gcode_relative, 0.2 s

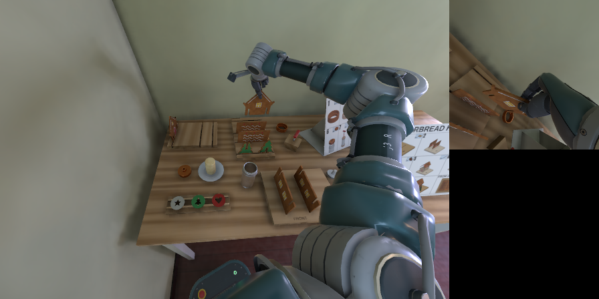R 630 -467 243, -10 -35 -93, 93 -37 4, 1, tips 14 37 125, 17 53 124, 4 53 125, -10 40 66, -21 39 59. Base. Head -26 49. Camera 124 -40 598, 59 -29 -75, -44 -90 0

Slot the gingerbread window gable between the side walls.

G91 G1 X-36.6 Y7.1 Z32.4 A0.0 B0.0 C2.4 S0.0
